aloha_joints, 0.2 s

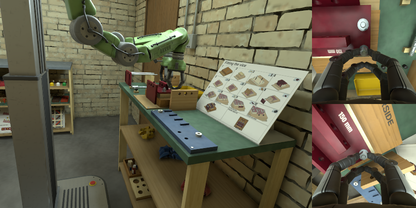R joints -12 11 41 62 117 152 158, 552 -99 952, -1 0 -100, 87 -49 0, 13, tips 18 -15 147, 18 14 147, -18 7 144, -18 -6 144. L joints -14 12 58 35 48 -131 -32, 578 76 952, 0 0 -100, 6 100 0, 13, tips 18 14 147, 18 -15 147, -18 -5 144, -18 7 144. Torso joints 767. Base. Camera 92 -975 1153, 37 88 -29, 93 -36 8
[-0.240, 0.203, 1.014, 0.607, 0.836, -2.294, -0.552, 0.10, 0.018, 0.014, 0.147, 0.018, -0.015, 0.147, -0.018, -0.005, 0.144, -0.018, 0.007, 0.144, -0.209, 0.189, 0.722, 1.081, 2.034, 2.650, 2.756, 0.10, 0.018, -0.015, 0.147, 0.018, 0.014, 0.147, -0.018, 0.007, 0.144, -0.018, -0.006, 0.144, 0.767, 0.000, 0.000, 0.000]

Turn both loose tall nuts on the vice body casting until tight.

[-0.231, 0.176, 1.079, 0.551, 0.818, -2.267, -0.255, 0.12, 0.018, 0.016, 0.147, 0.018, -0.016, 0.147, -0.018, -0.005, 0.143, -0.018, 0.008, 0.144, -0.205, 0.195, 0.757, 1.018, 2.076, 2.598, 2.470, 0.11, 0.018, -0.017, 0.147, 0.018, 0.014, 0.147, -0.018, 0.008, 0.144, -0.018, -0.006, 0.144, 0.767, 0.000, 0.000, 0.000]
